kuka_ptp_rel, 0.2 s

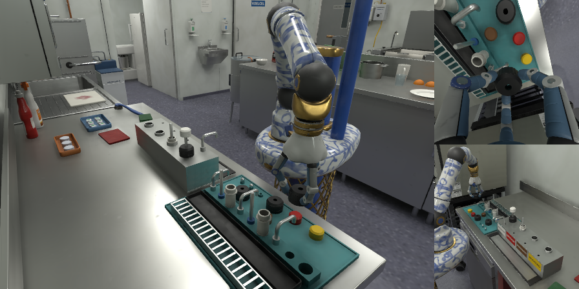R joints -11 33 33 86 -19 65 -66, 488 277 1057, 1 1 -100, -39 92 0, 43, tips 0 -27 146, 27 15 146, -28 15 146. Torso joints 586. Base. Camera 993 511 1429, -64 -63 -43, -70 72 -1

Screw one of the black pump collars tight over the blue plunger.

PTP_REL {A1 6.17, A2 -4.89, A3 1.04, A4 4.25, A5 2.00, A6 0.26, A7 -6.77}
GRIP(28.5)
